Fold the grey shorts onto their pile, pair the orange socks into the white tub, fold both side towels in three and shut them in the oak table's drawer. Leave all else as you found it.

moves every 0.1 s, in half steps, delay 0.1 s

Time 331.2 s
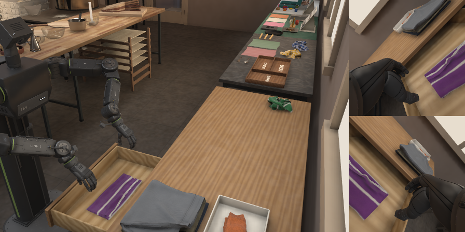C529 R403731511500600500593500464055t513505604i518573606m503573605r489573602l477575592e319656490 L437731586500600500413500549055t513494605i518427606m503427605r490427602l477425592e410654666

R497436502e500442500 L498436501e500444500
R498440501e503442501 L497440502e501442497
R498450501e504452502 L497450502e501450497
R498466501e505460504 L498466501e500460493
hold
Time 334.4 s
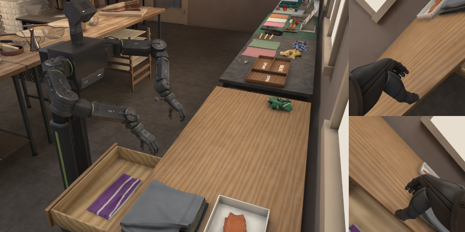C529 R473717556500600500593500463055t513505604i518573606m503573605r489573602l477575592e389641535 L508717631500600500413500549055t513494605i518427606m503427605r490427602l477425592e481640711

B539564500
B540565500
B540566499
B540567499
B540567500
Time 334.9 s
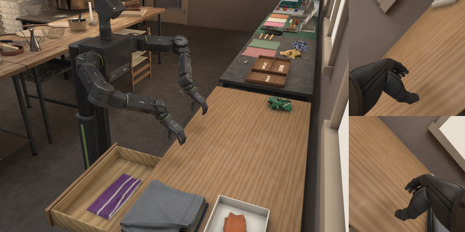C529 R507717578500600500593500463055t513505604i518573606m503573605r489573602l477575592e422641556 L541717652500600500413500549055t513494605i518427606m503427605r490427602l477425592e514640732

B540566500
B540566500
B540566499
B539565499
B538564500
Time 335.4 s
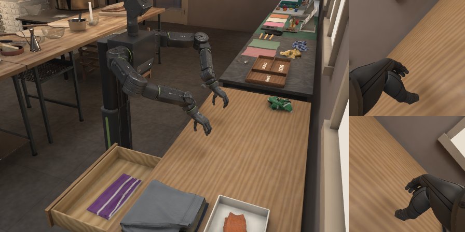C529 R541717600500600500593500463055t513505604i518573606m503573605r489573602l477575592e457641578 L576717674500600500413500549055t513494605i518427606m503427605r490427602l477425592e549640754

B538563500
B537562500
B536560499
B535558500
B534556500
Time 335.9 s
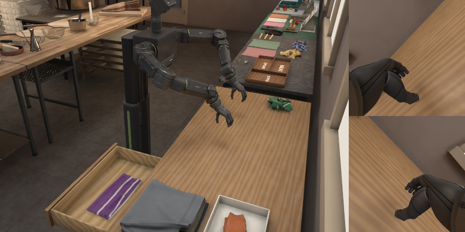C529 R574717620500600500593500463055t513505604i518573606m503573605r489573602l477575592e489641599 L609717695500600500413500549055t513494605i518427606m503427605r490427602l477425592e582640775

B533554500
B531552499
B530549499
B528546500
B526543500
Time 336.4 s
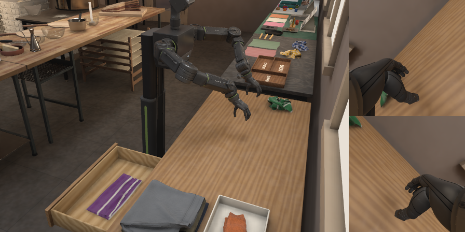C529 R601717638500600500593500463055t513505604i518573606m503573605r489573602l477575592e517641617 L637717712500600500413500550055t513494605i518427606m503427605r490427602l477425592e610640792

B524540500
B522536500
B520533500
B518530500
B516526499
